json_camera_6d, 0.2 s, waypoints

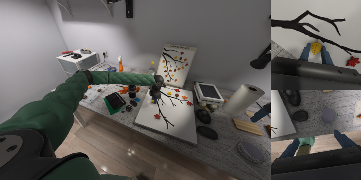R 560 137 383, 1 76 66, 93 23 -27, 110. L 158 92 809, 0 75 66, 25 64 -73, 33. Base. Head 21 41. Camera 1397, 0 -75 -66
{"right": {"position": [0.560, 0.137, 0.383], "rotation": [0.358, -0.614, 0.704, 0.934, 0.230, -0.274], "gripper": 0.110}, "left": {"position": [0.158, 0.092, 0.809], "rotation": [0.969, -0.164, 0.185, 0.248, 0.636, -0.731], "gripper": 0.033}, "base": [0.000, 0.000, 0.000], "head": [0.363, 0.710]}

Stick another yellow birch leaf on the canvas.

{"right": {"position": [0.560, 0.137, 0.383], "rotation": [0.357, -0.611, 0.707, 0.934, 0.230, -0.273], "gripper": 0.110}, "left": {"position": [0.158, 0.093, 0.810], "rotation": [0.971, -0.159, 0.179, 0.240, 0.631, -0.738], "gripper": 0.043}, "base": [0.000, 0.000, -0.001], "head": [0.351, 0.705]}
